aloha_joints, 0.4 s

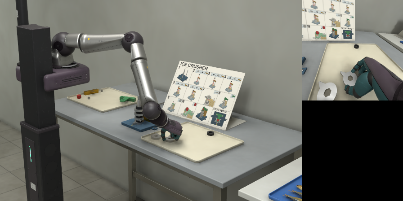R joints 61 85 -37 68 -79 -72 82, 284 -500 19, 24 39 -89, 86 -51 1, 27, tips 16 16 124, 15 72 125, 7 44 66, -10 40 59, -21 40 53. Torso joints 860. Base. Camera -1142 -1862 813, 66 69 -30, 72 -69 0
[1.072, 1.489, -0.640, 1.186, -1.380, -1.265, 1.437, 0.28, 0.016, 0.016, 0.124, 0.015, 0.072, 0.125, 0.007, 0.044, 0.066, -0.010, 0.040, 0.059, -0.021, 0.040, 0.053, 0.860, 0.000, 0.000, 0.000]

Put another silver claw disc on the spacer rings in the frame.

[1.010, 1.380, -0.647, 1.362, -1.381, -1.281, 1.381, 0.13, 0.016, 0.033, 0.121, 0.017, 0.057, 0.122, 0.007, 0.045, 0.062, -0.010, 0.041, 0.057, -0.021, 0.041, 0.051, 0.860, 0.000, 0.000, 0.000]
